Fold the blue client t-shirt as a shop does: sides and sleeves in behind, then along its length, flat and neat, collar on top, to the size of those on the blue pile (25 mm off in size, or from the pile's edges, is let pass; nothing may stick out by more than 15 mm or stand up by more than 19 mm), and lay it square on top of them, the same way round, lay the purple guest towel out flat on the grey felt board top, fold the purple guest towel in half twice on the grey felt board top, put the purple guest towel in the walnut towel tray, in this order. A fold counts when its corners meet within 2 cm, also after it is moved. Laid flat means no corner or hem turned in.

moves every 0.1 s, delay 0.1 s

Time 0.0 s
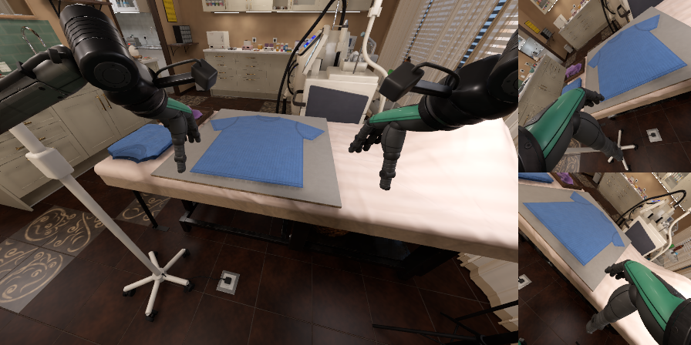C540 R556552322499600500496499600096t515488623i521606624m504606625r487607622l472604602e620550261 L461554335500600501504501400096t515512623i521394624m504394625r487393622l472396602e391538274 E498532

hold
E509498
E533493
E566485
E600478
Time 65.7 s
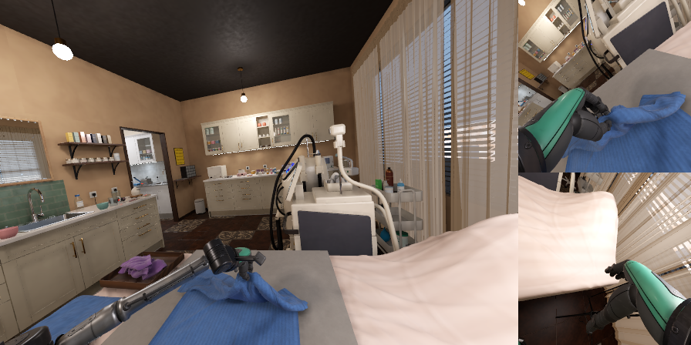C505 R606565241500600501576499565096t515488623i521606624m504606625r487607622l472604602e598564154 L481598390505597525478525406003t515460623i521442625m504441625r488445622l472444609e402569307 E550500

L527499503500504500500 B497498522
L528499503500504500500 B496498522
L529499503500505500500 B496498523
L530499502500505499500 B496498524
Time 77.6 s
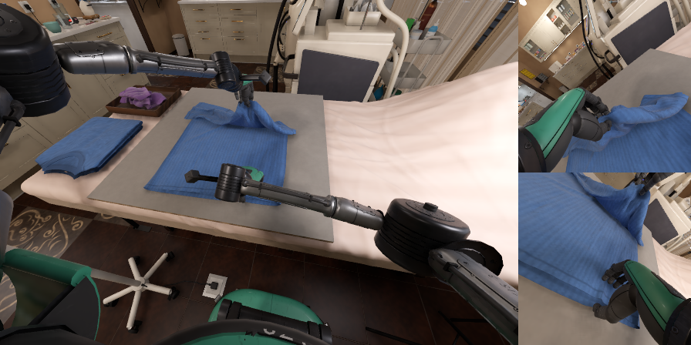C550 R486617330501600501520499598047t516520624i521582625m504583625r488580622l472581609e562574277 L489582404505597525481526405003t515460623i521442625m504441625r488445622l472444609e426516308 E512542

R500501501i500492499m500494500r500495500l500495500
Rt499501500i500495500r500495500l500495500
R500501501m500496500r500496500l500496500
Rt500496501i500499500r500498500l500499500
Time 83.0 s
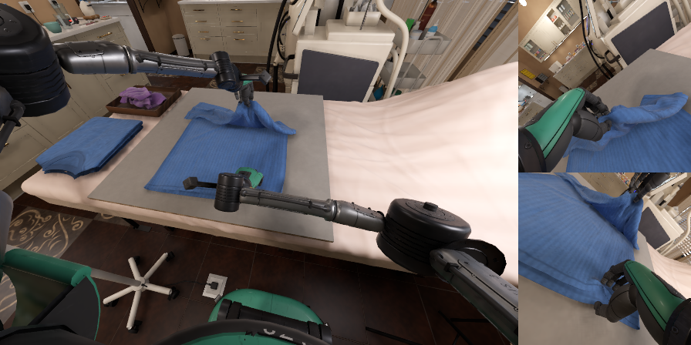C550 R486617330502600509520491598035t515523623i521572625m504575625r488573622l472574609e563574278 L489582404505597525481526405003t515460623i521442625m504441625r488445622l472444609e426516309 E512542

R501503503t501508499i500496500m500496500r500497500l500497500
R501503503502501500500t500505499i500496500m500496500r500496500l500496500
R501502502t500504499
R501502502502500499500t500504500i500497500m500497500r500496500l500496500
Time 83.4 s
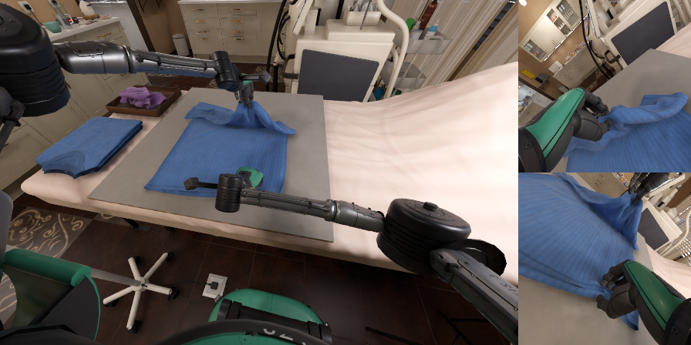C550 R486617331502599511520488597018t516535621i521566624m504570624r488569622l472571609e563574277 L489582404505597525481526405003t515460623i521442625m504441625r488445622l472444609e426516308 E512542

R501502502i500497499m500497500
R501502502t500503500i500497499m500497500r500497500l501497500
R502502502501500500500t500503500i500497500m500497500r500497500l501497500
R502502503t500503499i500497500
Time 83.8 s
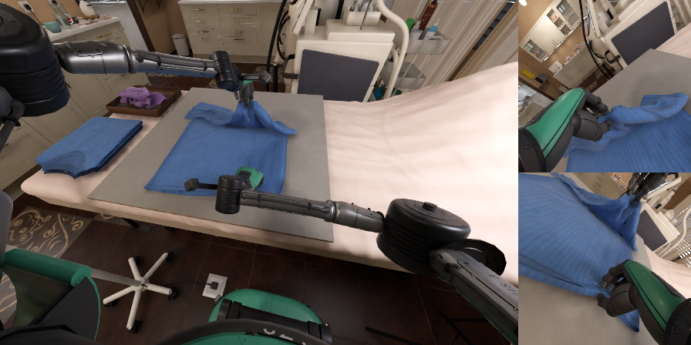C550 R486617332503599513520487597012t516538621i521563624m504566624r488564622l472566609e563574277 L489582404505597525481526405003t515460623i521442625m504441625r488445622l472444609e426516308 E512542

R501502502501500499500t500503499i500497500m500498500r500498500l500498500
R501502502501500499500t500503499i500497499m500498500r500498500l500498500
R501502502t500502500i500498500
R501502502501500500500t500500501i500499500
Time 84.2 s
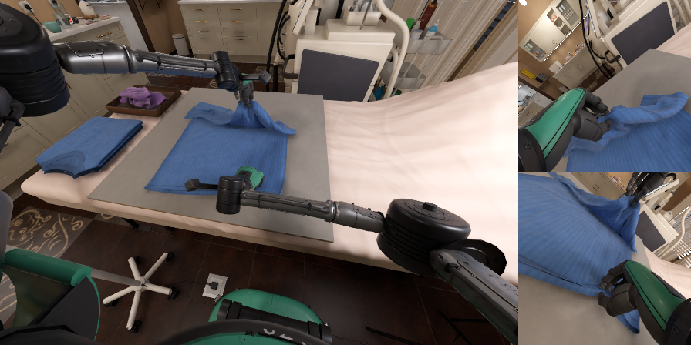C550 R486618333503599515520485597007t516540621i521560624m504564624r488561622l473563609e563573277 L489582404505597525481526405003t515460623i521442625m504441625r488445622l472444609e426516308 E512542

Rt500499501r500499500l500499500
Rt499498501i500501500r500498500l500498500
Rt499497502i500501501m500500501
Rt499495502i500502501
hold
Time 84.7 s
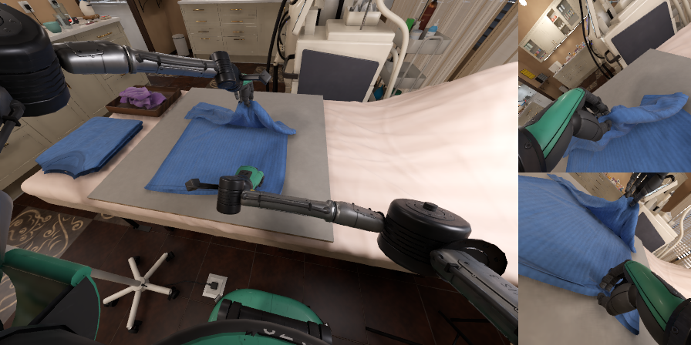C550 R487617333503599516520484597008t516539622i521561625m504563625r488559622l473561609e563573277 L489582404505597525481526405003t515460623i521442625m504441625r488445622l472444609e426516308 E512542

Rr500499500l500499500
hold
R501502500503500499500t499494502r500501500l500501500
R500501501508500498500t499492502i500501500m500501500r500504500l500504500
R500501502510500497500t499489502i500504500m500504500r500508500l500508500
R501501502511500497500t499492501i500502500m500501500r500505500l500505500e499498501
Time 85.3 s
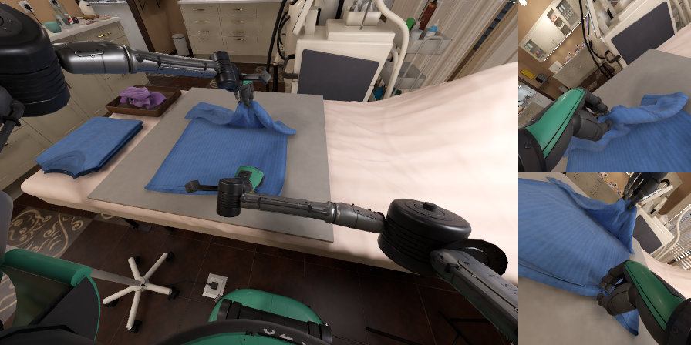C550 R487617334504598521520479596011t516537623i521562625m504563625r488560622l473562609e563574277 L489582404505597525481526405003t515460623i521442625m504441625r488445622l472444609e426516308 E512542

R501502502508500498500t500488501i500505500m500504500r500507500l500507500
R501502503505500499500t500490501i500502500m500501500r500502500l500503500
R502502504501500500500t500486501i500506500m500505500r500506500l500506500
R502502504498500500500i500502500m500502500r500502500l500502500
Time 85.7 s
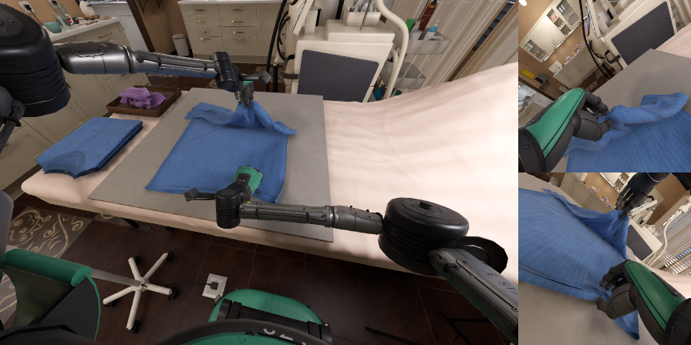C550 R487616335506595532519468593023t515529623i521567625m504567625r488568622l472570609e563573278 L489582404505597525481526405003t515460623i521442625m504441625r488445622l472444609e426516308 E512542

R502503504497500500500t500484501i500506500m500506500r500506500l500505500
R501503504496500500500i500502500m500503500r500502500l500502500
R501503504496500500500t499483501i500505500m500506500r500505500l500505500
R501503503496500500500i500503500m500503500r500503500l500503500
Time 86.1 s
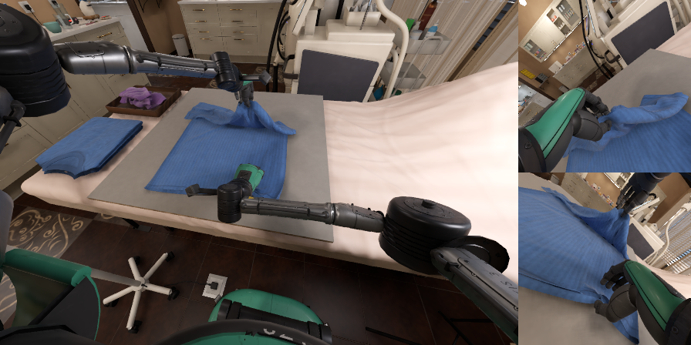C550 R487616337506596528519471594035t516523623i521572625m504572625r488573622l472574609e563572278 L489582404505597525481526405003t515460623i521442625m504441625r488445622l472444609e426516308 E512542

R501503502496500501500t499482501i500504500m500504500r500505500l500505500
R501503501495500501500t499483501i500503500r500503500
R501504501493500501500
R500505501490500501500
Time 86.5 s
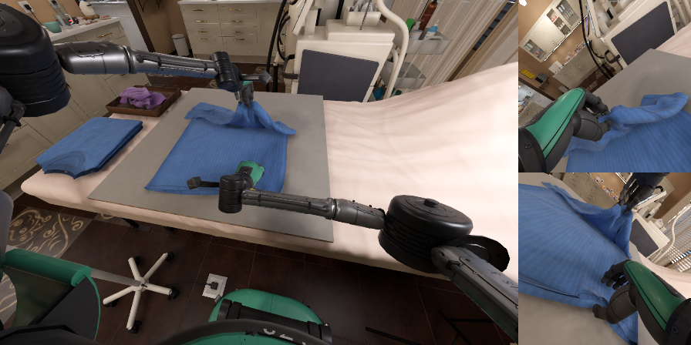C550 R487615338504597523520477595046t515515624i521576625m504577625r488577622l472579610e563572278 L489582404505597525481526405003t515460623i521442625m504441625r488445622l472444609e426516308 E512542

R500506501489500502500
R500506501489500502500t499492500
R501505500493500501500t499495500
Rt500497500
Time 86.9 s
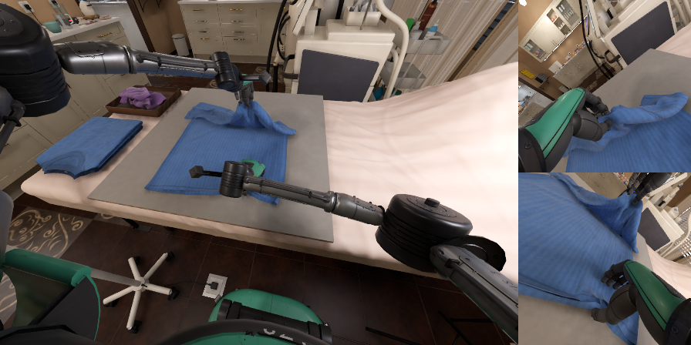C550 R487616338501600508520492598053t515509625i521577625m504577625r488578622l472580610e562572279 L489582404505597525481526405003t515460623i521442625m504441625r488445622l472444609e426516308 E512542

Rt500499500i500499500m500499500r500497500l500498500
R500503499t500509500i500496500m500498500r500494500l500494500
Rt501515499i500493499m500496499r500495500
Rt501517498i500493499m500496499r500496500l500496500
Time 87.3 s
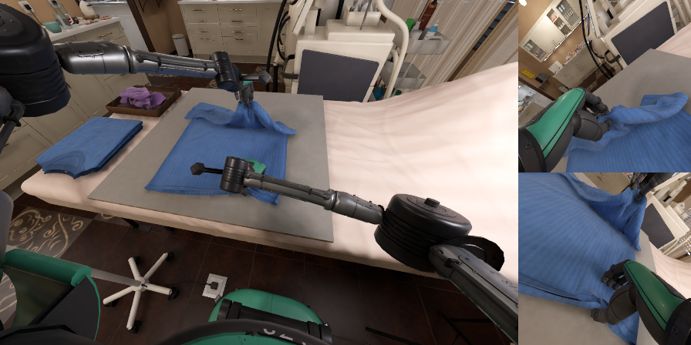C550 R487617338501600505520495598052t515509625i521576625m504576625r488575622l472577610e562572279 L489582404505597525481526405003t515460623i521442625m504441625r488445622l472444609e426516308 E512542

R501503500500500500500t501513499m500496500r500496500l500496500
Rt501510499i500495500m500495500r500495500l500495500
R500502499t500505500m500495500r500495500l500495500
R500502498t500503500r500495500l500495500
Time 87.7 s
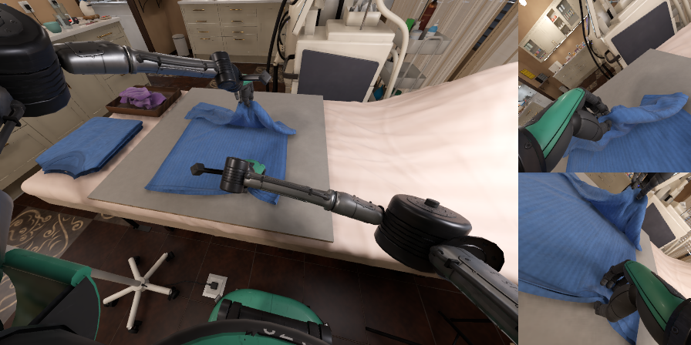C550 R487617338501600505520495598032t516523624i521569624m504571625r488569622l472571610e562572278 L489582404505597525481526405003t515460623i521442625m504441625r488445622l472444609e426516308 E512542

R500502498t500501500r500497500l500497500
R500502498t500498501i500502501m500501501r500502500l500502500
R500502498t499497501i500504501m500502501r500506500l500506500
R500502497t499496501i500504501m500503500r500506500l500506500 L500500500
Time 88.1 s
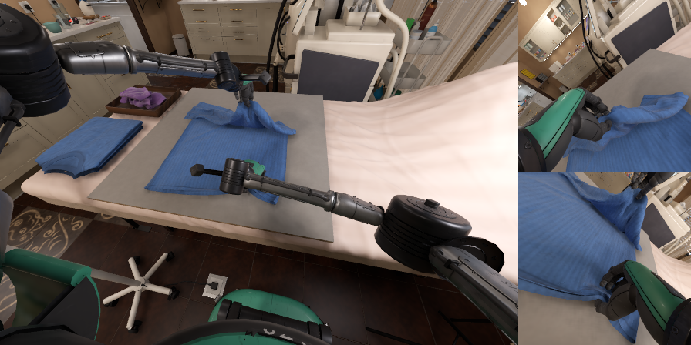C550 R487617337501600505520495598027t516526623i521567625m504569625r488565622l472567610e562572278 L489582404505597525481526405003t515460623i521442625m504441625r488445622l472444609e426516308 E512542

Rt499497501i500502500m500501500r500503500l501502500
R500503497t499496501i500501500
Rt500499501i500499500r500496500l500496500
R500503497t500504499i500496499m500498499r500494500l500495500
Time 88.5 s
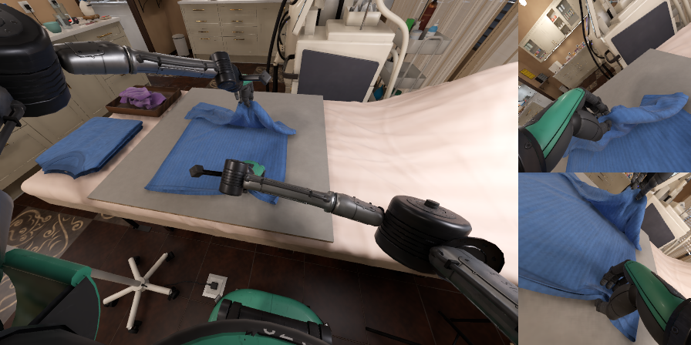C550 R487617336501600505520495598028t515527624i521570625m504571625r488571622l473572610e562572278 L489582404505597525481526405003t515460623i521442625m504441625r488445622l472444609e426516308 E512542

R500503497t500509498i500493499m500496499
R500503497t501511497i500493498m500496499l500497500e500498501
R500502498i500494499r500499500
R499502497t500505499m500497500r500498500l500498500
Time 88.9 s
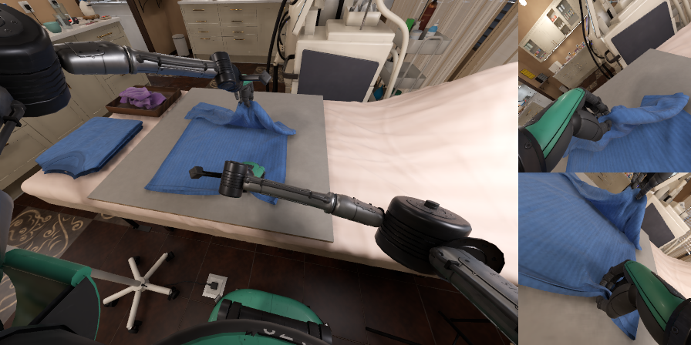C550 R487617336501600505520495598017t516535622i521566624m504569625r488565622l472567610e563572278 L489582404505597525481526405003t515460623i521442625m504441625r488445622l472444609e426516308 E512542

R499502496i500496500m500497500
Rt500502500i500496499m500496500r500498500l500498500
R500502496t500503499i500495499r500498500l500498500
Ri499494499m500496499r500498500l500498500
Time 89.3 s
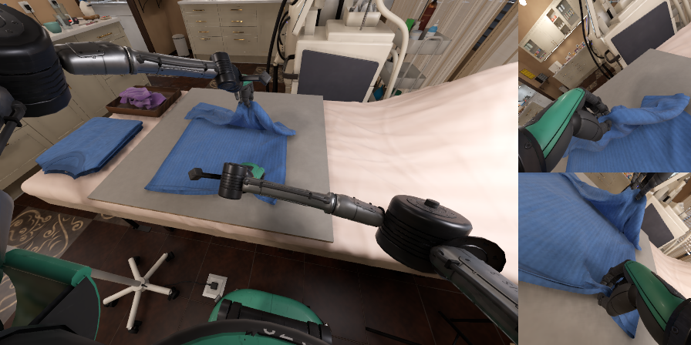C550 R487617335501600506520494598011t516539621i521563624m504567625r488563622l472565610e563572278 L489582404505597525481526405003t515460623i521442625m504441625r488445622l472444609e426517308 E512542

R500503497m500496499r500498500
Rt500502500l500499500
Rt500502500m500497500r500499500l500499500
R500503498t500503500i500495499r500499500
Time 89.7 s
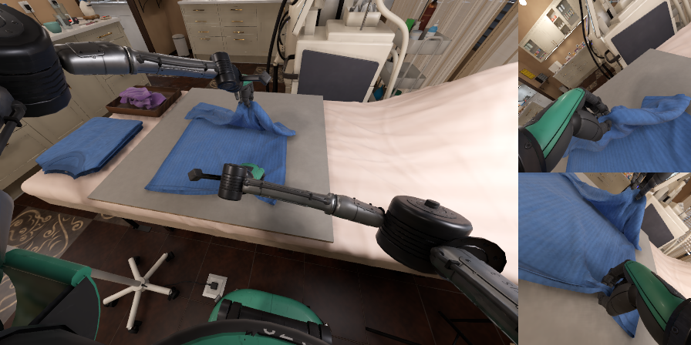C550 R487617334501600506520494598007t516541621i520562625m504564624r488561622l472563610e563572278 L489582404505597525481526405003t515460623i521442625m504441625r488445622l472444609e426517308 E512542

Ri500494499m500497500r500498500l500498500
Rt500503499
R500503498t499502500r500498500l500498500
Rt499499501i500496499r500498500
Rt499497501i500497499l500499500
Rt499497501r500498500l500499500
Rt499497501i500498500m500499500
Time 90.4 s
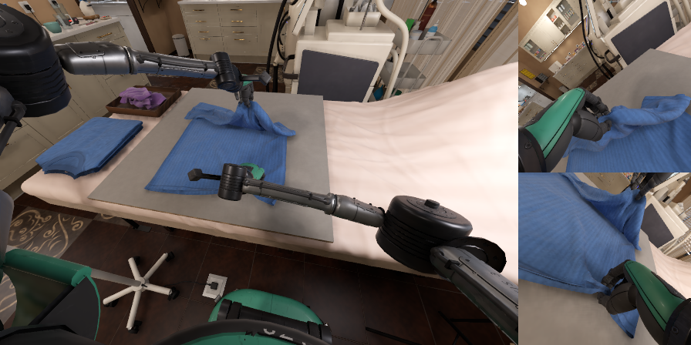C550 R487617334501600506520494598007t516539622i521561625m504563625r488558622l472560610e563572278 L489582404505597525481526405003t515460623i521442625m504441625r488445622l472444609e426517308 E512542

Rt499497501
Rt500497501i500499500
Rl501499500
hold
Rt500498501m500499500l500500499
Rt500497501r500504499l500504500
Rt500499500m499500500r500501499l500502500
Rt500503499i500497499m500499500l500499500
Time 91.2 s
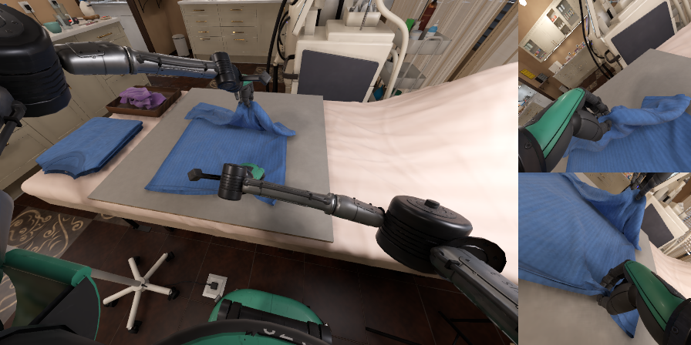C550 R487617334501600506520494598011t515536624i521561625m504563625r488558622l472560609e563572278 L489582404505597525481526405003t515460623i521442625m504441625r488445622l472444609e426517308 E512542

Rt501508498i500495499m500498500r500498500l500498500
Rt501509497i500494498m500497499
R500503498t501509497i500493498
Rm500497499
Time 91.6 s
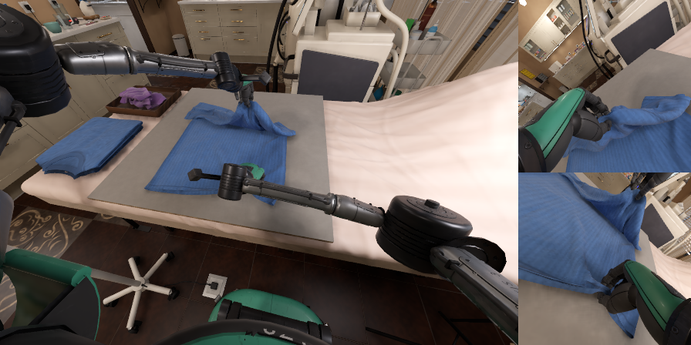C550 R487617334501600506520494598005t516541622i521561625m504562625r488557621l472559609e563572278 L489582404505597525481526405003t515460623i521442625m504441625r488445622l472444609e426517308 E512542

hold
hold
Rt500506498
hold
Ri500493498m500497499
Rr500499500l500499500
hold
R500502498
hold
hold
R500502499
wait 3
R500501499
R500499499
R500497499
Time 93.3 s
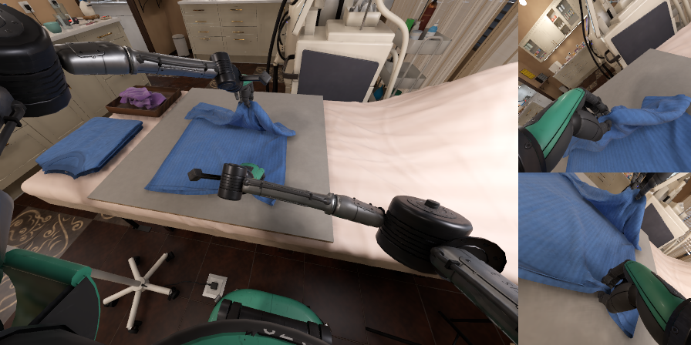C550 R487617334501600506520494598003t516543622i521560625m504561624r488557622l472558609e563572278 L489582404505597525481526405003t515460623i521442625m504441625r488445622l472444609e426517308 E512542

R500494500
R500492501r500499500
R500490501
R500490500
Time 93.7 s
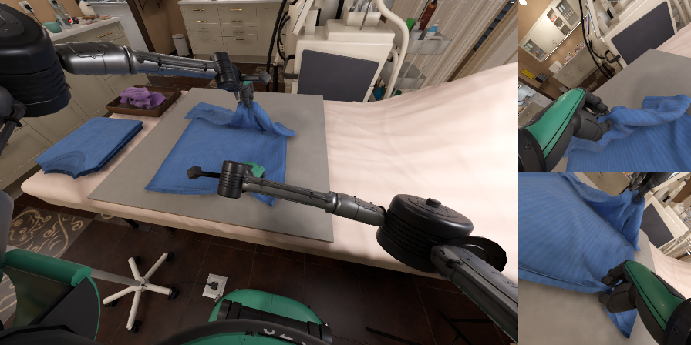C550 R487615334501600505520495598003t516542622i521559625m504561624r488557622l472558609e563572278 L489582404505597525481526405003t515460623i521442625m504441625r488445622l472444609e426516308 E512542

R501490500
R501491500
R501491500
R500490500
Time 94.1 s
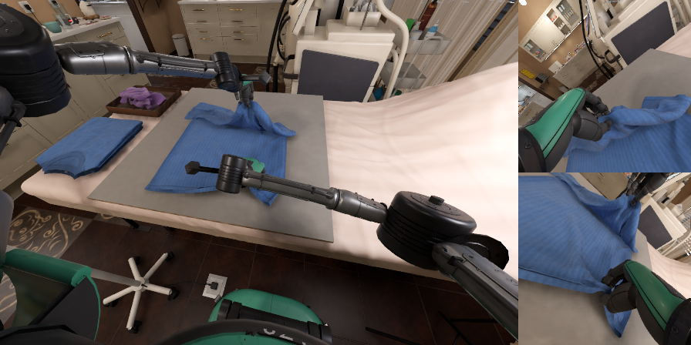C550 R487611334501600505520495598003t516542622i521559625m504561624r487557622l472558609e563571279 L489582404505597525481526405003t515460623i521442625m504441625r488445622l472444609e426516308 E512542

R500490501
R500490501
R501490500
R501490500
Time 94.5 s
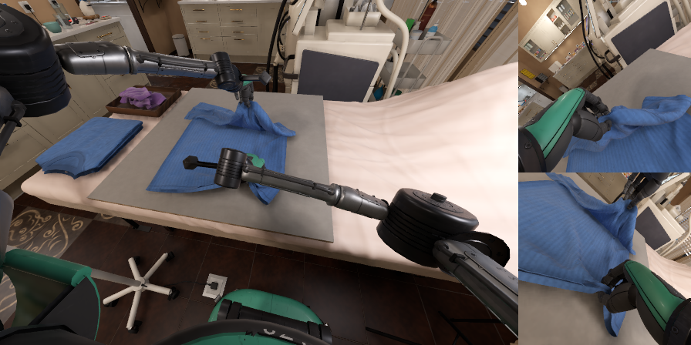C550 R487608335501600505520495598003t516542622i521559625m504561624r487557622l472558609e563569280 L489582404505597525481526405003t515460623i521442625m504441625r488445622l472444609e426517308 E512542

R500491500
R500492500
R500492500e500494504
R501494500
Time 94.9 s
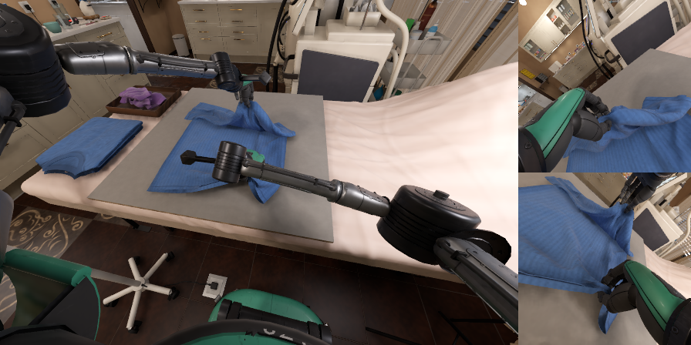C550 R487604335501600505520495598003t516542622i521559625m504561624r488557622l472558609e563568280 L489582404505597525481526405003t515460623i521442625m504441625r488445622l472444609e426517308 E512542

R501496500
R500498500
hold
hold
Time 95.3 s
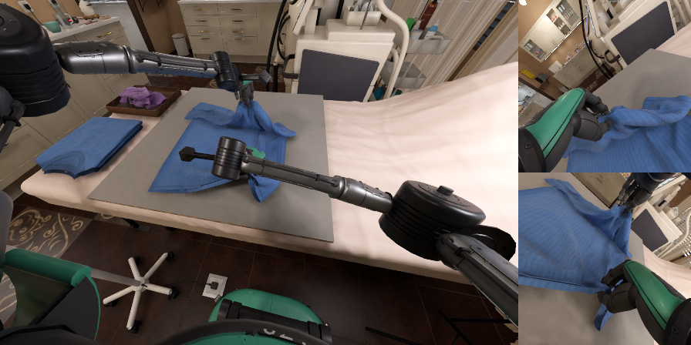C550 R487602335501600505520495598003t516542622i521559625m504561624r488556622l472558609e563567281 L489582404505597525481526405003t515460623i521442625m504441625r488445622l472444609e426516308 E512542

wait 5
R503496500501498499500 L498497501500499500500
R507491500501496499500 L496495502500497499500e496503499
R512486500502494499500 L493491503501495498500e493505499
R515482501502492498500 L490489504501493497500e493504499
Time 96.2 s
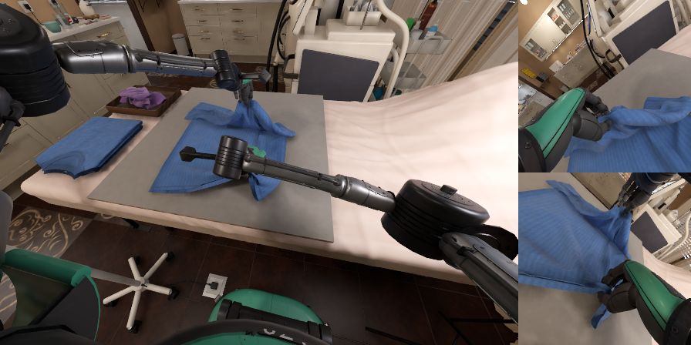C550 R489601335502600506518494598003t516542622i521559625m504561624r488556622l472558609e565566281 L488581404505597525483526405003t515460623i521442625m504441625r488445622l472444609e425517308 E512542

R519478502503490497500 L488486505501492497500
R521475503503489498500 L487484505501491497500
R522474503503489498500 L486483504501490497500
R522474504503488497500 L485482504501490497500
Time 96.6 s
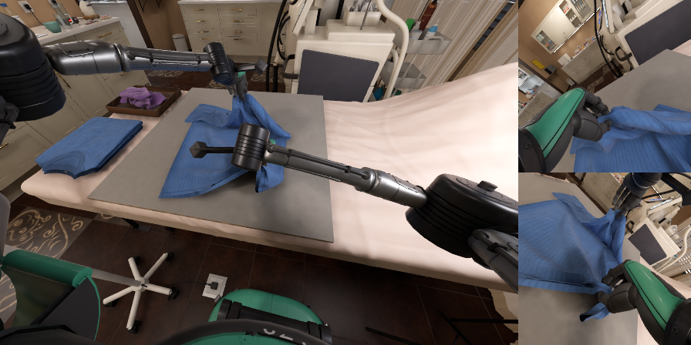C550 R496592336504599510504489599003t516542622i521560625m504561624r488556622l472558609e575562281 L483576406507596527494528404003t515460623i521442625m504441625r488445622l472444609e423517307 E512542

R522475505503488497500 L485482503501490497500
R522475506503488498500 L485483502501490497500
R521475506503489498500 L486483501501490497500
R521474506504489497500e524485492 L485482501501491497500
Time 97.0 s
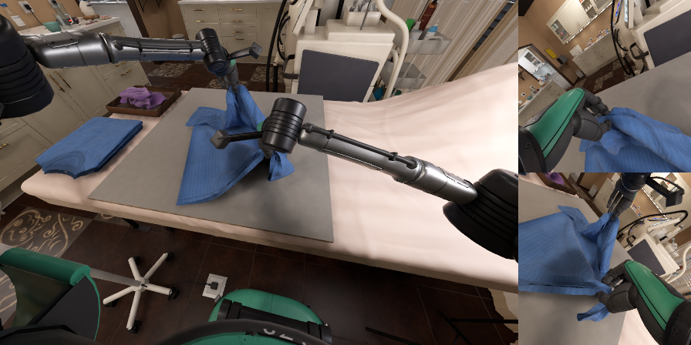C550 R505582338505599516486485598003t517542622i521560625m504561624r488556622l472558609e586557278 L477569408507595529510529405003t515459623i521442625m504441625r488445622l472444609e420515306 E512542

R522474506504488497500e524484491 L485482500501491497500
R522475507503488497500 L484482500501490497500e497491496
R522475507503489498500 L485482499501490497500
R522475508504489498500 L485482499502490497500
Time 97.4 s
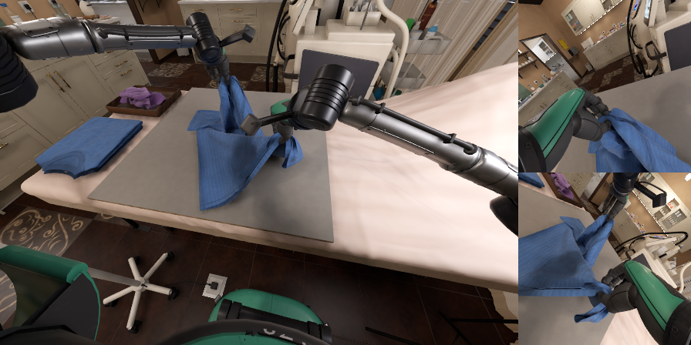C550 R514571341506597522469481593003t517542622i521559625m504561624r488556622l472558609e595551275 L471562408507595532524529407003t515459623i521443625m504441625r488445622l472444609e418512304 E512542

R521475508505489496500 L484482498503490496500
R520475509506490495500 L484481497504490494500
R520476510506491494500 L484481495505490493500
R520477511506492494500 L484482495505491493500
